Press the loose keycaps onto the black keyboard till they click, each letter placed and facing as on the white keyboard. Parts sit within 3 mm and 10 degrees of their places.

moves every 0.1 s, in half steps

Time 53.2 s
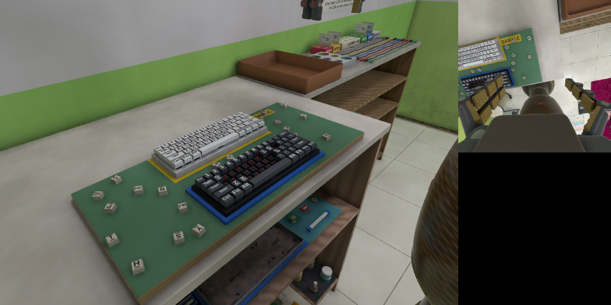C533 R555524421500600500585500553132e608396351

R503498500500500500460
R502500497500500500460
R504504495500500500460
R501516488
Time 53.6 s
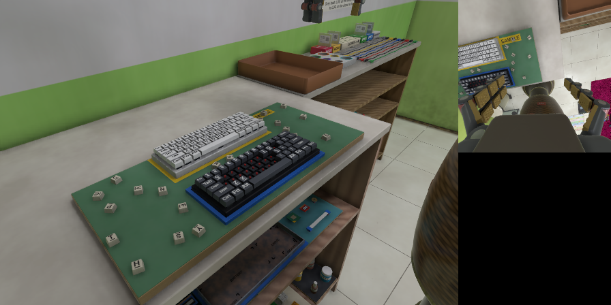C533 R555524421501600500585500553128e608396351

R500534480500498503460
R499552472502498501460
R498564463500498500460
R498572458500498500460
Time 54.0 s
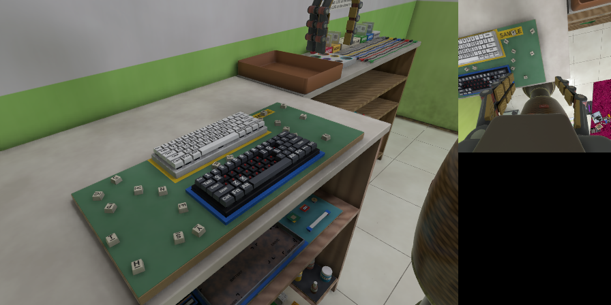C533 R554538414500600500584500554092e605398353

R498574458500498500460
R499574459499498502460
R499576459499498502460
R499574459500498503460
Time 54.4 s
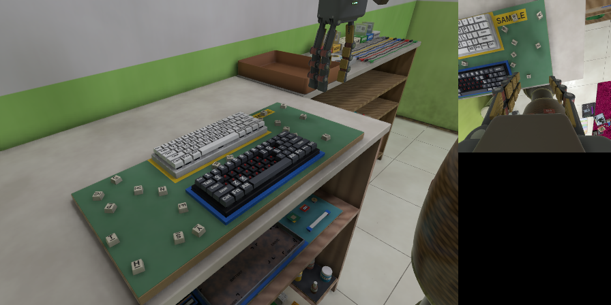C533 R554553406501600500583500555069e598402357

R498572458502498501460
R498566460502498501462
R499554469
R500536480499498502500
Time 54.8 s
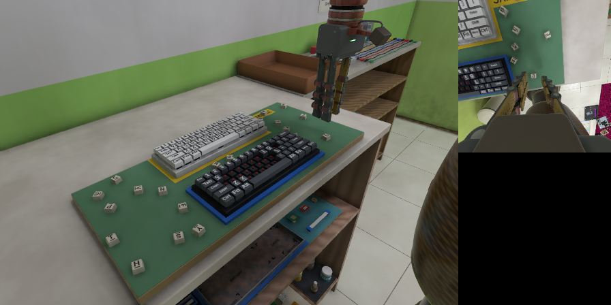C533 R553569397500600500583499556028e591408361

R501518488
R502504494
hold
hold
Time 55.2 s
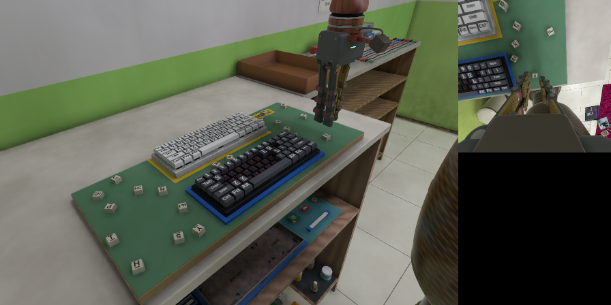C533 R553571396500600500582500557022e589409362

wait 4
R503496500
R506494499
hold
hold
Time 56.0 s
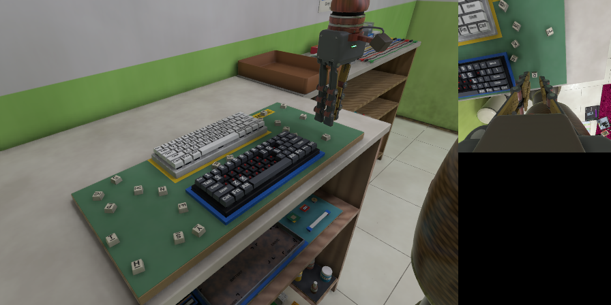C533 R553570396500600500582500557022e590409361

hold
R503504500
R503510500
R504514498
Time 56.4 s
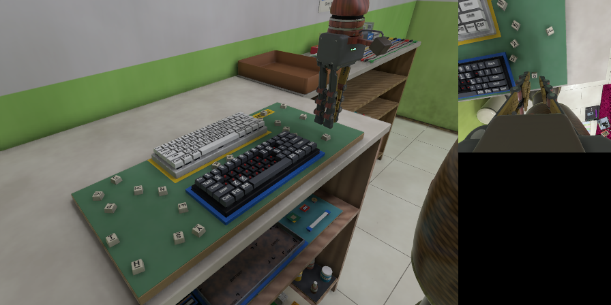C533 R553572396500600500582500557022e589410362

R504516498500498500500
R504516498
R503516500
R503518500
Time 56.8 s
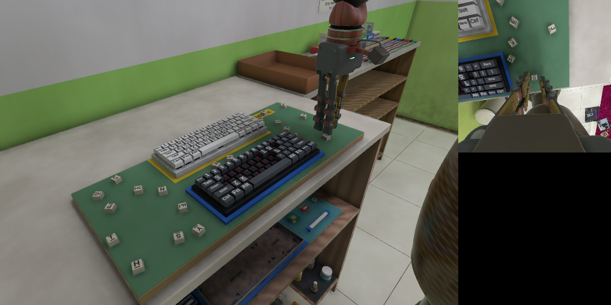C533 R553576396500600500582500558022e587412365

R504520498502498501500
R504518498
R503512500
R503504500
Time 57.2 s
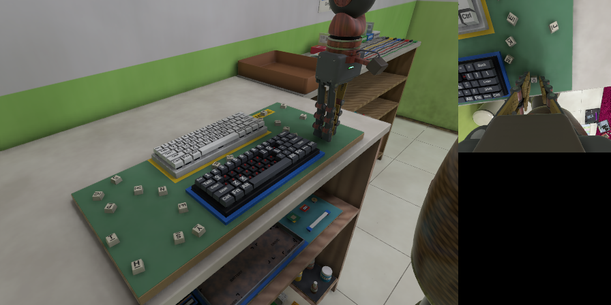C533 R553581396500600500581500558022e584415367

hold
R501498498
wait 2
R503496500
R503496500500500500491
hold
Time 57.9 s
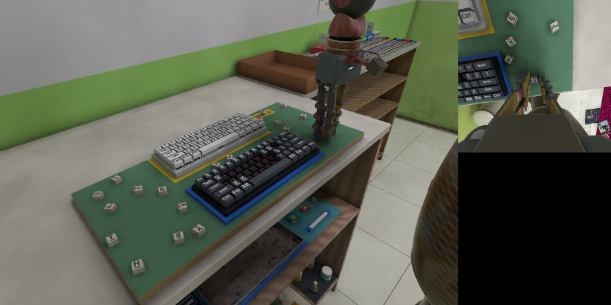C533 R553581396500600500581500558022e584415367

hold
hold
hold
hold
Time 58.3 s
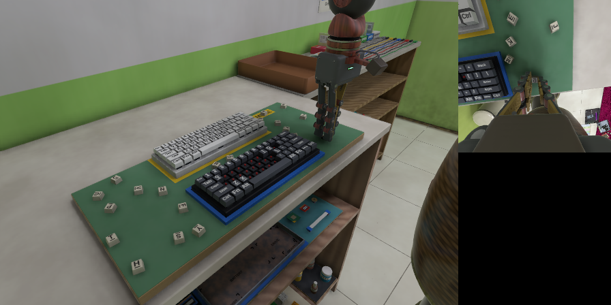C533 R553581396500600500581500558014e584415367

hold
hold
R501488498500498500500
R498476496500490500500
R490456490500470500500
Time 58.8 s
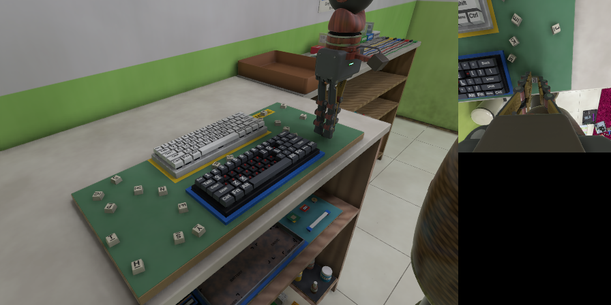C533 R552578395500600500577500563014e585413365

R481444482500450500500
R468452473500432500500
R457468464498418499500
R451486462498414499500
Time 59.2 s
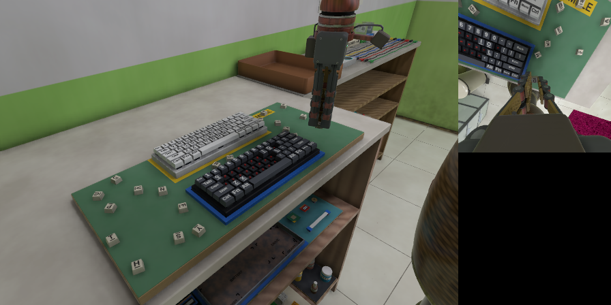C533 R544569389501600501533499594014e587408358

R450494461499414502500
R451498459499412502500
R451496459499412502500
R451496459499414502500
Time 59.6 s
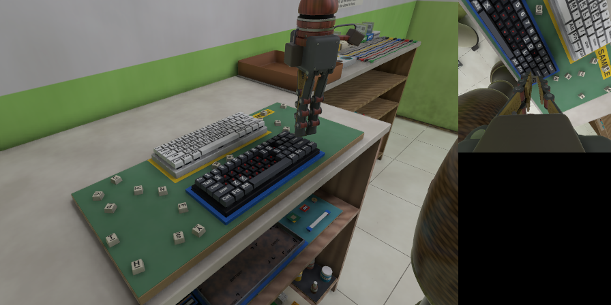C533 R533569380500600500468500595014e581409353

R451496459499414502500
R451498459499412502500
R451498462499412502500
R452496460499414502500
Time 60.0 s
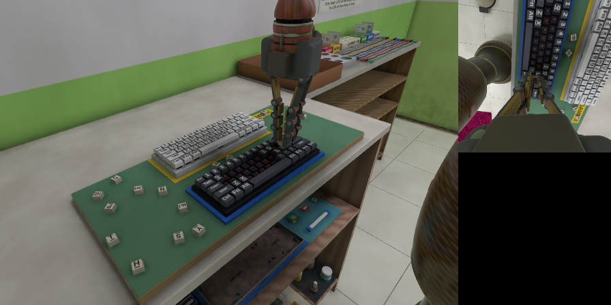C533 R521569371500600500416500555014e575411349

R451496459499414502500
R451496459500412500500
R451496459500412500500
R452496460499412502500
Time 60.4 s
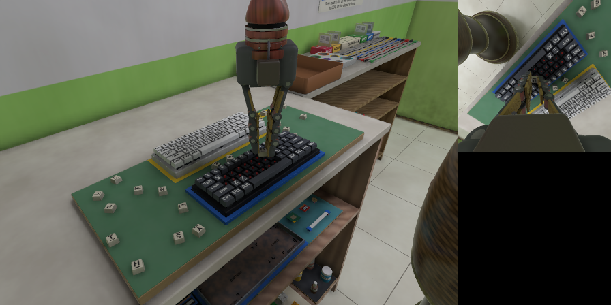C533 R511569363501600501400501500014e569413345

R453496463499414502500
R459496468499420502500
R468498473499430502500
R481502482499452502500
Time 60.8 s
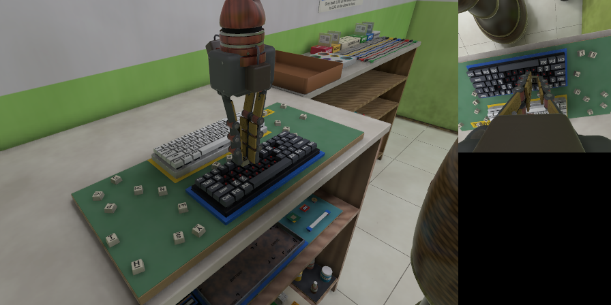C533 R501569356500600500421501439014e564416342

R492506491499474502500
R500508497499490502500
R503506500
hold
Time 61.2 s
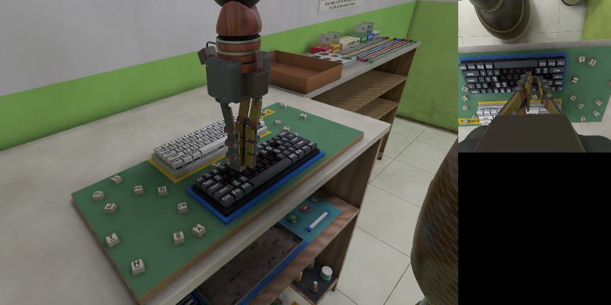C533 R500571355500600500426500433014e562417341

hold
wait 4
R502504497
R504512495
R502516497
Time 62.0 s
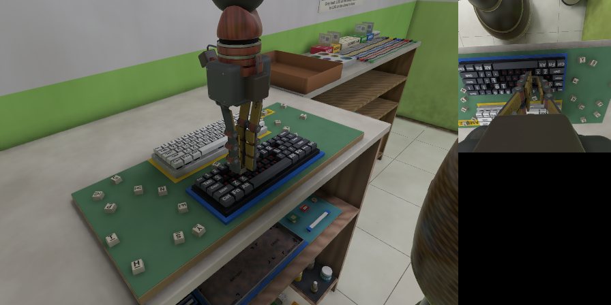C533 R500573354500600500425500434014e561418341

R501512498
R503504500
R503498500
hold
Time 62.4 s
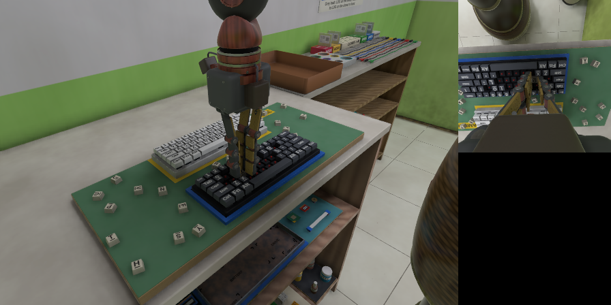C533 R500575354500600500425500434014e560419342

hold
R503496500500500500503
hold
hold
hold
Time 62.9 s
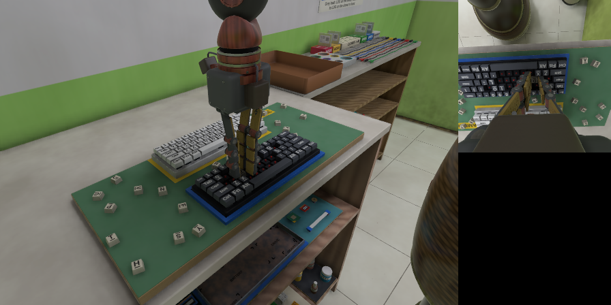C533 R500575354500600500425500434017e560419342

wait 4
R503492500500500500483
R503488500
hold
R501496498
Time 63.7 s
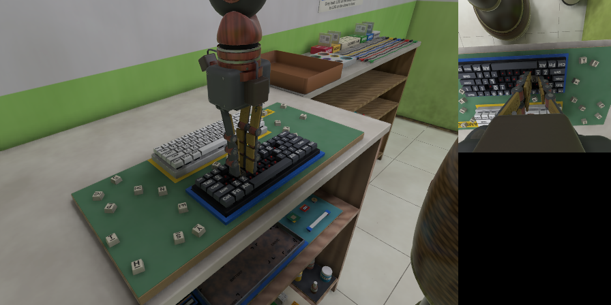C533 R500574354500600500425500434016e561419342

hold
R502498501
hold
hold
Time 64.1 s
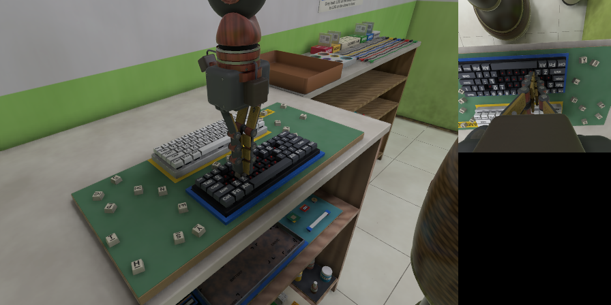C533 R500574355500600500425500434000e561419342

hold
hold
R501508498
R501518498
